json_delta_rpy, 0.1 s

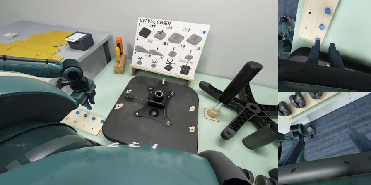R 268 -422 251, -1 0 -100, 0 -100 0, 110. L 255 414 132, 0 0 -100, 94 33 0, 22. Base. Head 32 48. Camera 96 41 588, 57 35 -74, 52 -85 0

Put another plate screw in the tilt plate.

{"left": {"position": {"x": -16.3, "y": 13.3, "z": -11.2}, "rotation": {"roll": -0.1, "pitch": -0.2, "yaw": -0.8}}}
